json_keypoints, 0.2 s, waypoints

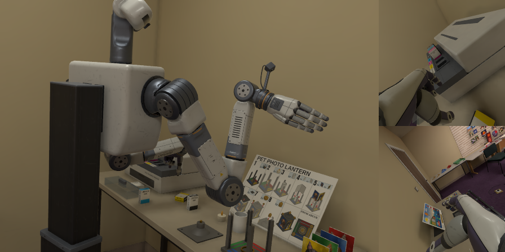R 368 -523 524, 66 -66 -36, -71 -71 0, 96, tips 15 -12 123, 21 106 124, 4 106 125, -13 107 122, -28 104 102. L 607 220 145, 12 17 -98, -32 -93 -20, 44, tips 15 -6 124, 15 -87 125, 6 -43 74, -10 -41 66, -22 -39 59. Base. Camera -704 -888 632, 78 61 -15, 63 -78 7
{"right": {"points": [288.8, -443.8, 567.1, 408.9, -482.1, 523.8, 326.7, -564.0, 523.8], "thumb": [14.9, -12.0, 123.1], "index": [21.1, 105.6, 124.2], "middle": [3.9, 106.3, 125.3], "ring": [-12.6, 106.7, 121.6], "little": [-28.1, 104.4, 102.2]}, "left": {"points": [592.7, 200.1, 262.4, 596.3, 190.6, 138.6, 616.8, 249.8, 151.2], "thumb": [15.1, -6.4, 124.3], "index": [14.9, -87.3, 125.4], "middle": [6.1, -43.5, 74.1], "ring": [-9.6, -40.7, 65.6], "little": [-21.8, -38.6, 59.1]}, "base": [0.0, 0.0, 0.000]}

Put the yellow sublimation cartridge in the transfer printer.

{"right": {"points": [288.8, -444.1, 566.4, 409.0, -482.3, 523.1, 326.8, -564.3, 523.1]}, "left": {"points": [550.5, 164.1, 230.4, 585.8, 149.5, 112.2, 589.3, 212.7, 122.9], "thumb": [15.2, -6.1, 124.3], "index": [14.9, -87.5, 125.4], "middle": [6.1, -43.5, 74.2], "ring": [-9.6, -40.7, 65.8], "little": [-21.6, -38.6, 59.2]}, "base": [0.0, 0.1, 0.000]}
